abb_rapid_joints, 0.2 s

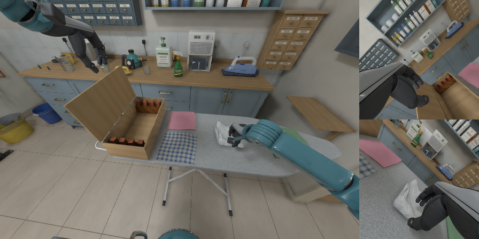R joints 48 45 -53 115 25 -80 58, 519 -209 933, 9 0 -100, 100 -3 9, 44, tips 15 17 124, 21 76 126, 4 77 126. L joints 106 61 -60 113 72 -92 46, 500 296 1268, 21 -1 -98, -98 0 -21, 30, tips 15 -24 124, 21 -69 126, 4 -69 126. Torso joints 334. Base. Head 6 43. Camera 141 8 1395, 73 7 -68, 10 -99 0
T_ROB_R: MoveAbsJ [48.1,44.5,-53.0,115.4,24.9,-79.5,57.6], vmax, fine, tool0;
T_ROB_R: g_MoveTo 44.2;
T_ROB_R: Set_thumb [14.5,17.2,124.3];
T_ROB_R: Set_index [21.2,76.2,125.7];
T_ROB_R: Set_middle [4.0,76.7,125.6];
T_ROB_L: MoveAbsJ [106.1,61.4,-59.9,112.6,72.0,-91.9,46.4], vmax, fine, tool0;
T_ROB_L: g_MoveTo 30.2;
T_ROB_L: Set_thumb [14.8,-24.2,124.5];
T_ROB_L: Set_index [21.3,-69.4,125.8];
T_ROB_L: Set_middle [3.7,-69.5,125.8];
Set_torso [333.7];
Set_base [0.0,0.0,0.0];
Set_head [5.8,43.1];

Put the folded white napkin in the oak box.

T_ROB_R: MoveAbsJ [45.9,44.7,-53.6,115.3,22.3,-77.6,58.7], vmax, fine, tool0;
T_ROB_R: Set_thumb [14.6,16.8,124.3];
T_ROB_R: Set_index [21.2,75.8,125.7];
T_ROB_R: Set_middle [4.0,76.8,125.6];
T_ROB_L: g_MoveTo 30.5;
T_ROB_L: Set_thumb [14.9,-24.4,124.5];
T_ROB_L: Set_index [21.2,-68.8,125.7];
T_ROB_L: Set_middle [3.8,-69.5,125.7];
Set_base [0.1,0.0,0.0];
